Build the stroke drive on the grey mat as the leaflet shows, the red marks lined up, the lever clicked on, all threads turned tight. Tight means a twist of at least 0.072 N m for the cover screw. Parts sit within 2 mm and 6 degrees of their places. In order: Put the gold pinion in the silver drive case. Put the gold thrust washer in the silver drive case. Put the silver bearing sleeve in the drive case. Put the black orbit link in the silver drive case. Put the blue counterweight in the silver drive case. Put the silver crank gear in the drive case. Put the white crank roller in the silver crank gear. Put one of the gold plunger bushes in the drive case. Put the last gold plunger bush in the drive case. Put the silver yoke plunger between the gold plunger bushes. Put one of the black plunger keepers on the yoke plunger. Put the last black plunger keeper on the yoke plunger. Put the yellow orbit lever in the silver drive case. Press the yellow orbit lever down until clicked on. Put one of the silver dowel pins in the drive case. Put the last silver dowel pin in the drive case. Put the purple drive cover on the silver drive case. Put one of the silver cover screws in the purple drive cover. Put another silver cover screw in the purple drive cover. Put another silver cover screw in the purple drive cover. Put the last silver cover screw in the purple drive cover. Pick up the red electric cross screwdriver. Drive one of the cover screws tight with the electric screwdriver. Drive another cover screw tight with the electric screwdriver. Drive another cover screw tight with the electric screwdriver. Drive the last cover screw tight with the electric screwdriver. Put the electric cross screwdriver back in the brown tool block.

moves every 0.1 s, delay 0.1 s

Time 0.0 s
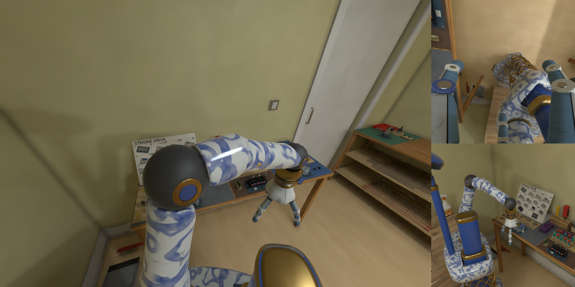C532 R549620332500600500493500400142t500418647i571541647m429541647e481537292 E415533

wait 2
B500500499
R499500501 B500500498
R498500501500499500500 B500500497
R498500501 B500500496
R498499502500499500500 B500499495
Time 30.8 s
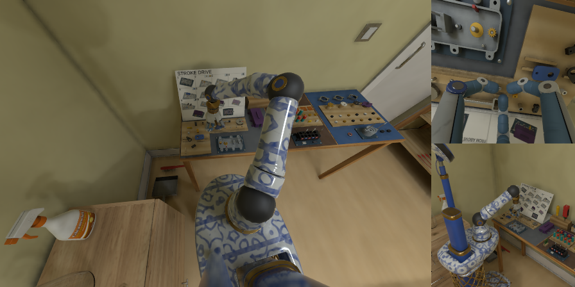C557 R489667391500600499402500521015t500484632i513507631m487507631e547565342 E486557

R464504539501490501500e468532522
R473509529501493501500e474528516
R484516518502496500500e482521510
R493515508502498500500e493513505
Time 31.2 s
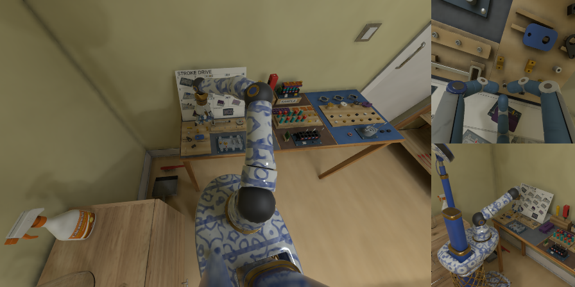C557 R475670405500600498400500508017t500484632i514508633m486508632e533579352 E486557

R498507503
hold
hold
R499506500
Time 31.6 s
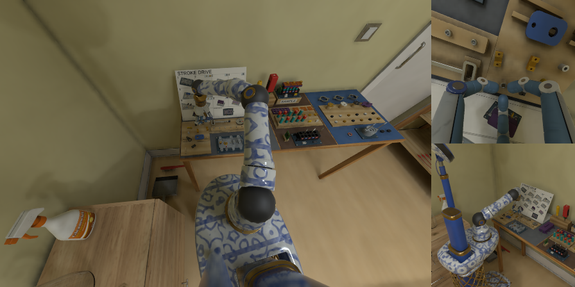C557 R474673407499600500400500507017t500484632i514508633m486508633e531582354 E486557

R499511500
R499512500
R500509500501499500500
R501506500
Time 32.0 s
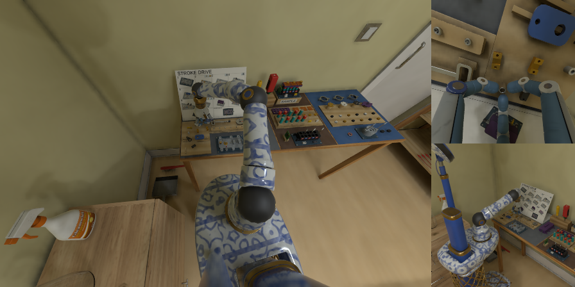C557 R474677407500600500400500506017t500484632i514508633m486508633e530584355 E486557

R501503499500500500500t500503500i497499500m502499500
Rt500505500i496498500m504498500
Rt500505500i496498500
Rt500505500i496497500m504497500
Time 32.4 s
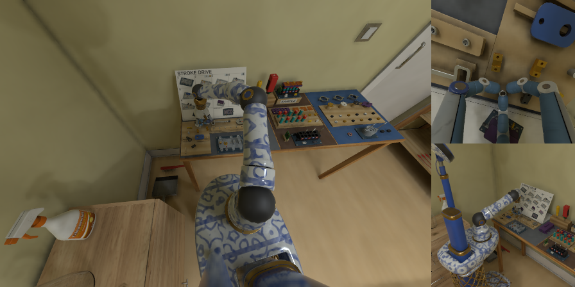C557 R474678407500600500400500506013t500486632i513507633m487508633e530585355 E486557

Rt500500499i499499500m501499500
Rt500501498i497498497m503498497
R500499500i496498497m504498497
R500495500t500503499i496498497
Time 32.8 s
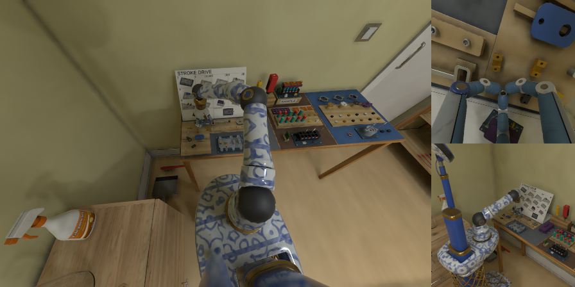C557 R474678406500600500400500506009t500488632i511506633m489506633e530585355 E486557

R501490499t500503499
R506485494500501500500
R511482488500502500500
R520486478500504500500
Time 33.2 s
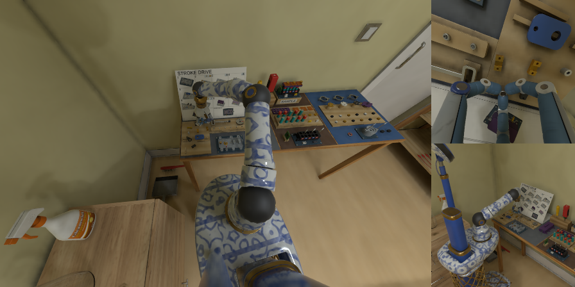C557 R476673405499600500400499507008t500488632i510506632m489506632e531581354 E486557

R529491469500506500500e531474484
R536495462499508500500
R540496457499510500500
R541497456499510500500
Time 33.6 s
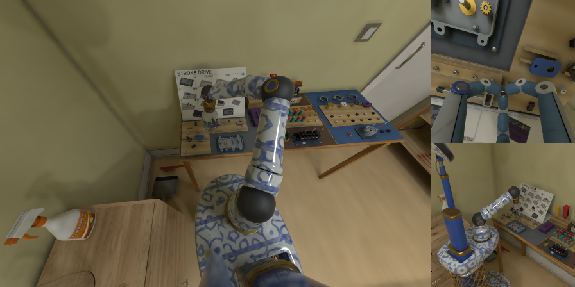C557 R489670391499600501402499517008t500488632i510506632m489506632e544570346 E486557

R540497458499509500500e528474470
R534498464498507500500e523480474
R528499470498506500500e516484478
R519504479e510492486
